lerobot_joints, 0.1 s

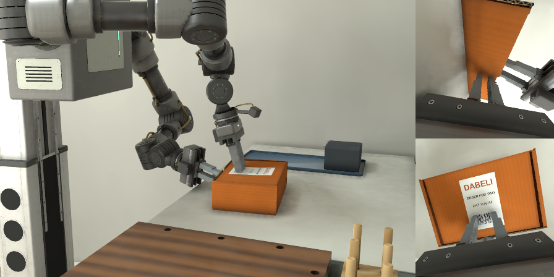R joints 93 -13 -116 90 -68 -13 16, 482 56 87, 28 -1 -96, -3 -100 0, 30. L joints 21 29 -101 112 67 -22 -75, 420 64 48, 88 -44 -17, 15 -8 98, 13. Torso joints 776. Base. Camera 679 -1144 410, -23 95 -20, 97 23 0
{"right_j1.pos": 93.0, "right_j2.pos": -13.1, "right_j3.pos": -115.9, "right_j4.pos": 90.3, "right_j5.pos": -67.6, "right_j6.pos": -12.7, "right_j7.pos": 15.6, "right_grip.pos": 28, "left_j1.pos": 21.4, "left_j2.pos": 29.4, "left_j3.pos": -100.6, "left_j4.pos": 112.4, "left_j5.pos": 67.4, "left_j6.pos": -21.8, "left_j7.pos": -74.9, "left_grip.pos": 12, "t1.pos": 775.6, "forward.pos": 0.0, "left.pos": 0.0, "turn_left.pos": 0.0}

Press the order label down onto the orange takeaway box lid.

{"right_j1.pos": 92.5, "right_j2.pos": -13.1, "right_j3.pos": -116.0, "right_j4.pos": 89.8, "right_j5.pos": -67.3, "right_j6.pos": -11.9, "right_j7.pos": 14.9, "right_grip.pos": 28, "left_j1.pos": 21.8, "left_j2.pos": 29.3, "left_j3.pos": -100.4, "left_j4.pos": 112.3, "left_j5.pos": 67.0, "left_j6.pos": -22.3, "left_j7.pos": -74.5, "left_grip.pos": 12, "t1.pos": 775.2, "forward.pos": 0.0, "left.pos": 0.0, "turn_left.pos": 0.0}
